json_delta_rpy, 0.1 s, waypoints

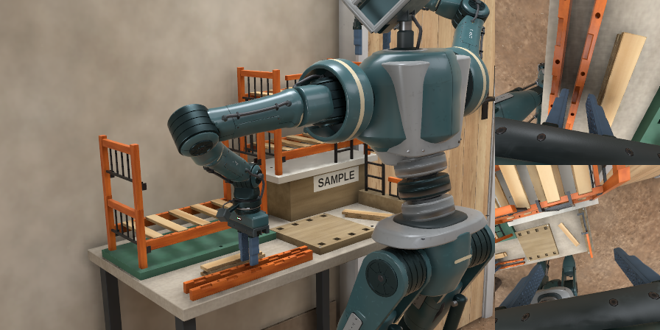R 389 -288 1281, -1 0 -100, 0 -100 0, 110. L 241 311 820, 0 0 -100, 100 -3 0, 28. Base. Camera -958 1200 1406, 78 -58 -23, -60 -80 -4

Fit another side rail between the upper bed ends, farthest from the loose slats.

{"right": {"position": {"x": -0.1, "y": 0.0, "z": 0.1}, "rotation": {"roll": -0.2, "pitch": -0.4, "yaw": 0.0}}, "left": {"position": {"x": -0.2, "y": 0.1, "z": -24.7}, "rotation": {"roll": 0.1, "pitch": -0.1, "yaw": -0.2}}, "base": {"forward": -0.2, "left": -0.9, "turn_left": 0.0}}
